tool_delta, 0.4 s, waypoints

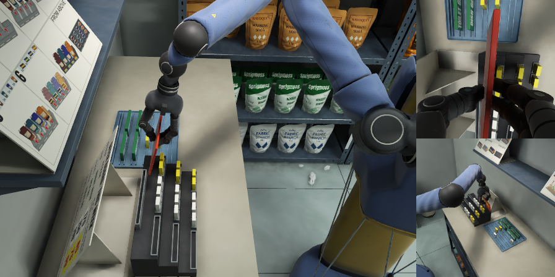R -127 790 809, -21 97 -9, 98 21 1, 0, tips 0 -11 176, 15 12 177, -15 11 178. Base. Camera 1037, 3 70 71, 100 -5 0

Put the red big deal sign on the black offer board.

R354473529496500500499t500518490i500487494m500483493 B500500500
